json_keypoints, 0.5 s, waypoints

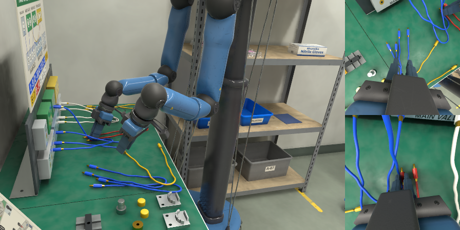R 506 12 23, 41 14 -90, 31 -95 -1, 11. L 420 335 145, 34 -31 -89, -67 -74 0, 24. Base. Camera 528 1146 613, -29 -87 -39, -96 28 7
{"right": {"points": [457.7, -5.0, 131.6, 501.5, 26.6, 23.4, 511.3, -3.1, 23.2]}, "left": {"points": [379.6, 371.5, 251.5, 405.1, 318.4, 144.7, 434.9, 350.9, 144.7]}, "base": [0.0, 0.0, 0.000]}

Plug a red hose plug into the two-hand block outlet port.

{"right": {"points": [445.8, -22.8, 209.6, 491.4, 1.8, 100.9, 497.3, -17.7, 100.9]}, "left": {"points": [380.3, 371.5, 251.5, 405.8, 318.4, 144.7, 435.5, 350.9, 144.7]}, "base": [-0.1, 0.0, 0.000]}
